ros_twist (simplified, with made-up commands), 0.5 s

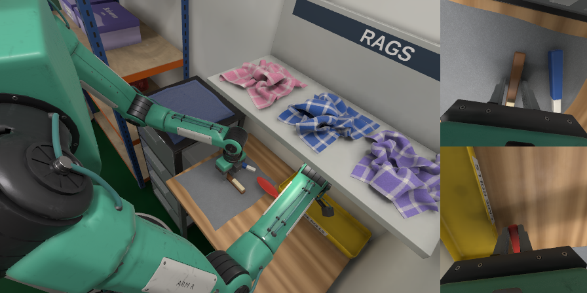R 636 -272 856, 1 0 -100, -98 -20 -1, 19. L 521 -37 816, 0 0 -100, 98 19 0, 32. Base. Camera 188 -430 1575, 38 54 -76, 87 -48 9

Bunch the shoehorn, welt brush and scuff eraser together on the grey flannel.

right_twist: {linear: {x: 0.000, y: 0.000, z: 0.000}, angular: {x: 0.00, y: 0.00, z: 0.00}}
right_gripper: {position: 0.000}
left_twist: {linear: {x: 0.013, y: 0.008, z: 0.044}, angular: {x: 0.00, y: 0.00, z: 0.07}}
left_gripper: {position: 0.037}
cmd_vel: {linear: {x: 0.000, y: 0.000}, angular: {z: 0.000}}
